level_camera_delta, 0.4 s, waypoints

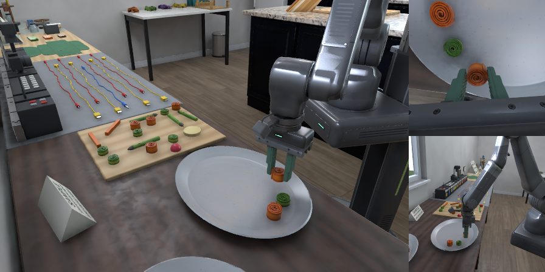R 164 408 556, 0 100 0, -75 -1 66, 32. Camera 461, -1 49 87, 100 2 0

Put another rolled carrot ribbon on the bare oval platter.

R500526500499500500497
